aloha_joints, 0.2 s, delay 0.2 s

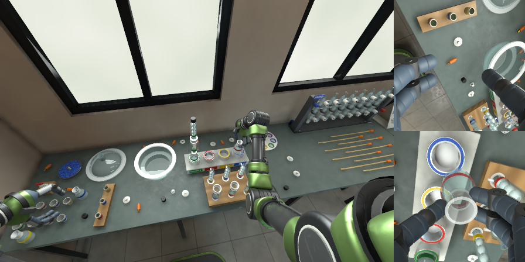R joints 17 23 90 21 -83 147, 626 -355 972, -6 -2 -100, -94 -32 6, 22, tips 0 -20 145, 12 19 146, -12 18 146. L joints 59 3 135 67 -105 137, 389 427 1110, 37 -17 -92, 83 -38 40, 48, tips 0 33 146, 12 -32 147, -12 -32 147. Torso joints 687. Base. Camera 112 -15 1691, 66 -12 -74, -18 -98 0
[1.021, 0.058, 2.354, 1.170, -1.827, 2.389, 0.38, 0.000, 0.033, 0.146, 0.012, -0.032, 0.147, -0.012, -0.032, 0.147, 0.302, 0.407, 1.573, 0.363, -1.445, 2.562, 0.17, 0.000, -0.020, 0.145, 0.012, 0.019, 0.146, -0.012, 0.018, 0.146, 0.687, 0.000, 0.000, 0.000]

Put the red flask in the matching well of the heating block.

[1.022, 0.058, 2.354, 1.172, -1.827, 2.388, 0.39, 0.000, 0.033, 0.145, 0.012, -0.032, 0.146, -0.012, -0.032, 0.146, 0.076, 0.424, 1.552, 0.373, -1.436, 2.561, 0.06, 0.000, 0.000, 0.137, 0.012, 0.002, 0.140, -0.012, 0.001, 0.140, 0.687, 0.000, 0.000, 0.000]
